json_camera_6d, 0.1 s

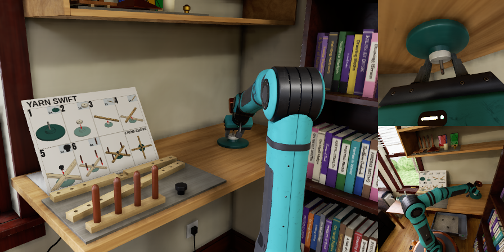R 195 37 1474, -10 53 84, -99 2 -12, 49. Camera 481, 2 -96 -28
{"arm": {"position": [0.195, 0.037, 1.474], "rotation": [0.080, 0.849, -0.522, -0.992, 0.017, -0.125], "gripper": 0.049}}

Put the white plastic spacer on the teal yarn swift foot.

{"arm": {"position": [0.195, 0.037, 1.474], "rotation": [0.080, 0.849, -0.523, -0.992, 0.017, -0.125], "gripper": 0.063}}
